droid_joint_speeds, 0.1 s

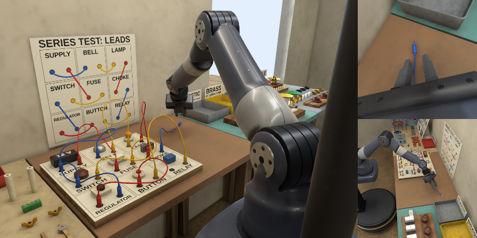R joints 23 60 60 -36 28 -127, 686 -333 77, 42 -48 -77, -75 -66 0, 24. Torso joints 476. Base. Camera -123 463 467, 67 -65 -34, -70 -72 0

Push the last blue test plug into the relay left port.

[-0.08, 0.51, -0.57, -0.54, 0.23, 0.77, 0.78, 0.001, 0.000, 0.000, 0.00]
